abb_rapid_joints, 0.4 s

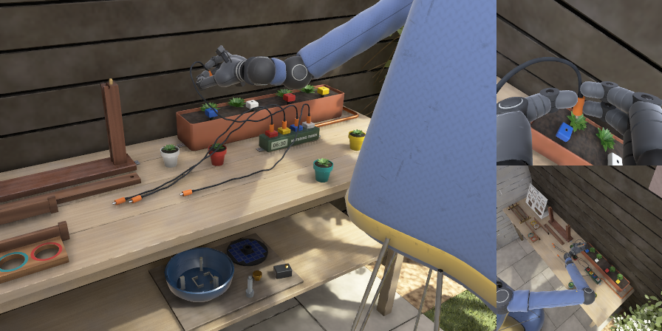R joints 74 53 -111 106 34 -59 141, 948 -328 269, 96 -13 -24, -2 -90 43, 4, tips 0 -14 156, 15 11 158, -15 15 160. Torso joints 814. Base. Camera -83 630 687, 59 -66 -47, -74 -67 2
MoveAbsJ [74.0,52.9,-110.7,106.4,34.3,-59.3,140.6], vmax, fine, tool0;
g_MoveTo 4.1;
Set_thumb [0.0,-13.8,156.0];
Set_index [15.2,10.9,158.0];
Set_middle [-15.2,14.7,160.2];
Set_torso [813.6];
Set_base [0.0,0.0,0.0];

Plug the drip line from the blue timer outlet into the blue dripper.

MoveAbsJ [64.8,47.2,-112.6,92.1,62.3,-46.2,147.1], vmax, fine, tool0;
g_MoveTo 0.0;
Set_thumb [0.0,1.3,146.8];
Set_index [15.2,-0.8,151.4];
Set_middle [-15.2,-2.1,150.9];
